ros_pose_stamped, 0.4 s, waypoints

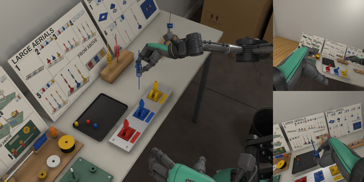R 586 -174 229, 55 44 -71, 61 -79 -2, 7, tips 16 30 124, 16 60 126, 7 44 64, -10 42 58, -22 41 53. L 408 246 371, 21 -80 -57, -98 -14 -17, 96, tips 15 12 123, 21 -106 124, 4 -106 125, -13 -107 122, -28 -104 102. Base. Camera 423 661 1081, 13 -64 -76, -98 -20 0
right_pose: {position: {x: 0.5855, y: -0.1736, z: 0.2288}, orientation: {x: -0.877, y: -0.293, z: -0.357, w: 0.132}}
right_gripper: {position: 0.0069}
right_thumb: {thumb_x: 0.0156, thumb_y: 0.0301, thumb_z: 0.1242}
right_index: {index_x: 0.0161, index_y: 0.0596, index_z: 0.1256}
right_middle: {middle_x: 0.0069, middle_y: 0.0444, middle_z: 0.0642}
right_ring: {ring_x: -0.0103, ring_y: 0.0424, ring_z: 0.0577}
right_little: {little_x: -0.0221, little_y: 0.0413, little_z: 0.0526}
left_pose: {position: {x: 0.4079, y: 0.2457, z: 0.3712}, orientation: {x: 0.643, y: -0.609, z: 0.395, w: 0.245}}
left_gripper: {position: 0.0960}
left_thumb: {thumb_x: 0.0150, thumb_y: 0.0120, thumb_z: 0.1231}
left_index: {index_x: 0.0211, index_y: -0.1056, index_z: 0.1242}
left_middle: {middle_x: 0.0040, middle_y: -0.1062, middle_z: 0.1253}
left_ring: {ring_x: -0.0126, ring_y: -0.1069, ring_z: 0.1215}
left_little: {little_x: -0.0281, little_y: -0.1044, little_z: 0.1022}
base: {forward: 0.0000, left: 0.0000, turn_left: 0.000}

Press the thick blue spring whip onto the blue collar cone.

right_pose: {position: {x: 0.5668, y: -0.1325, z: 0.2308}, orientation: {x: -0.870, y: -0.313, z: -0.353, w: 0.142}}
right_gripper: {position: 0.0000}
right_thumb: {thumb_x: 0.0165, thumb_y: 0.0356, thumb_z: 0.1231}
right_index: {index_x: 0.0167, index_y: 0.0535, index_z: 0.1236}
right_middle: {middle_x: 0.0068, middle_y: 0.0443, middle_z: 0.0646}
right_ring: {ring_x: -0.0104, ring_y: 0.0424, ring_z: 0.0576}
right_little: {little_x: -0.0211, little_y: 0.0405, little_z: 0.0520}
left_pose: {position: {x: 0.4081, y: 0.2452, z: 0.3712}, orientation: {x: 0.643, y: -0.608, z: 0.396, w: 0.244}}
base: {forward: 0.0000, left: -0.0004, turn_left: 0.001}
